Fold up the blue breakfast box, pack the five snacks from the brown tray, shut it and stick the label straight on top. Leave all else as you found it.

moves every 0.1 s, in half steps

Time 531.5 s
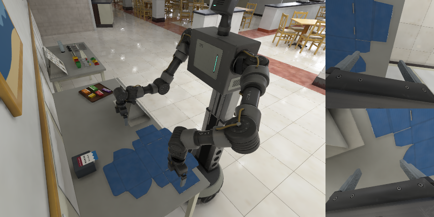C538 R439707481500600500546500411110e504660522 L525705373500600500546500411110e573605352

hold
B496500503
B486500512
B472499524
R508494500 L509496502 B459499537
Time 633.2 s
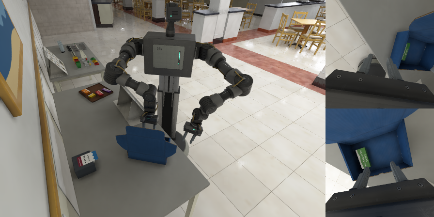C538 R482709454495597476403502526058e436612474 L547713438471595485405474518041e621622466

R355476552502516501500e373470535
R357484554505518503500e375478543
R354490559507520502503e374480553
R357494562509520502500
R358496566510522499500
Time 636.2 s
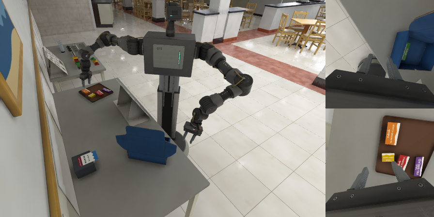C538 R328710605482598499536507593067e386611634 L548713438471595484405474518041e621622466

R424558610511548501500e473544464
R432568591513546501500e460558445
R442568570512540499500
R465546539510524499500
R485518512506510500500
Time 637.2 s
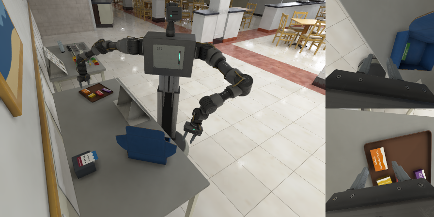C538 R315726623484598513563500578067e378624622 L548713438471595484405474518041e621622466

R497568497e507574473
R499568498e506574469
R500558500e504560468
R501550502e504548468
R502536499e501536475
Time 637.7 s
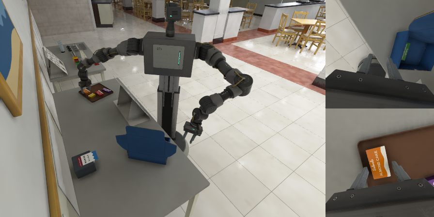C538 R315741622484598513563500578067e379640614 L547713438471595484405474518041e621622466

R500518500
hold
hold
R500498500500500500460
R500500500500500500460
R500500500500500500460
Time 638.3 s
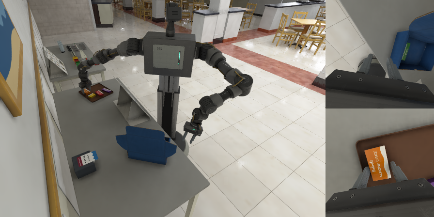C538 R315742622484598513563500578052e378642612 L547713438471595485405474518041e621622466

R500500500500500500460
R500500500500500500490
R502500499500500500490
R502500499500500500490
hold
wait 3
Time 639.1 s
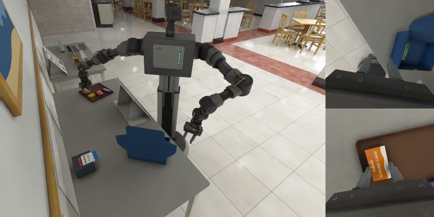C538 R315742622484598513563500578048e379642612 L547713438471595485405474518041e621622466

R500456500e513478534
R500410500e518452559
R499378502
R503380495501498502500
R512400461498486507500
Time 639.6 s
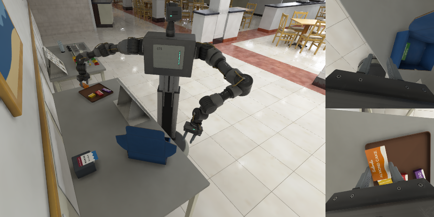C538 R315720621483598513562501578048e381632623 L548713438471595484405474518041e621622466

R524422423497472511500
R536446389495460514500
R543458368494454514500
R548466356494452514500
R548468356495452512500
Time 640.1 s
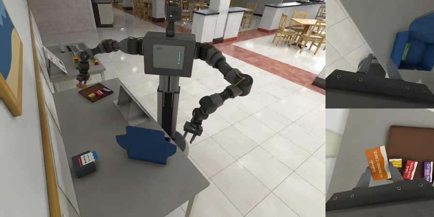C538 R324708593469595501531509595048e388626633 L548713438471595484405474518041e621622466

R551472353496452507500e486502485
R552476357497454505500e473504470
R556478356499454502500e462500459
R561478359501454502500e452492445
R565478360500456500500e442474431
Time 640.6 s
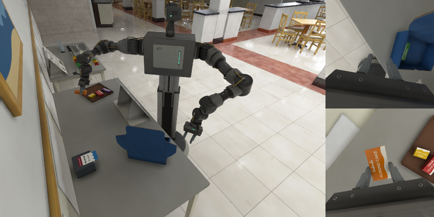C538 R337702558467594488493511599048e381626625 L547713438471595484405474518041e621622466

R568480363501458498500e435464416
R575482365503458497500e429446401
R580484370505458496500
R586488377507460494500
R589486380509462495500
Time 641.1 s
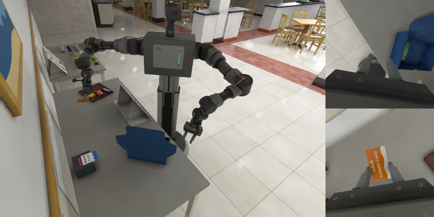C538 R356698527475595481460507591048e365615600 L547713438471595485405474518041e621622466

R595488385509464495500
R602490389510466497500
R608490394510466497500
R609490399512466499500
R615492406512468499500
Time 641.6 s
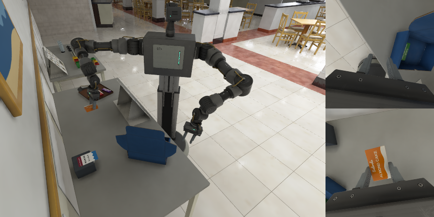C538 R381696500482597484435500576048e359605559 L547713438471595484405474518041e621622466

R619496411511470501500
R624498416511470501500e558474324
R626498422509470504500e574474330
R627500426507472504500e589480341
R632504429505472505500e604490349
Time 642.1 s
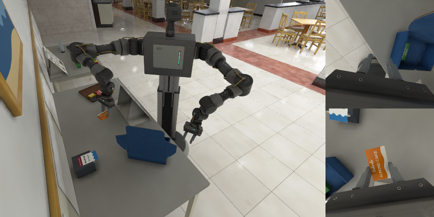C538 R412696480483598487419493558048e374599516 L547713438471595484405474518041e621622466

R633510434505474505500
R634510438503474503500
R635514442503474503500e632496391
R636518444501476502500e636492407
R636524444498478501500e634502422
